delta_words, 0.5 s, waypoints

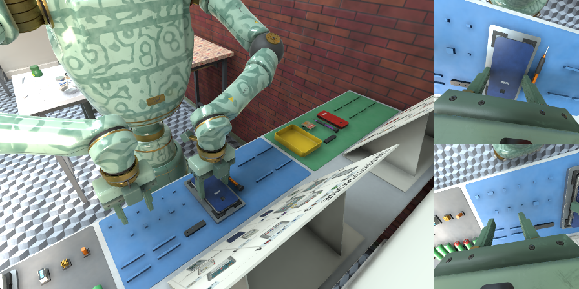R -189 471 324, 0 100 -1, 81 0 59, 50. L -16 509 427, 0 100 0, 80 0 60, 68. Base. Camera 542, -1 64 76, 100 1 0

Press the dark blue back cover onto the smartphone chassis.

R right 0 L left 1 down 5 close 3 B500500500
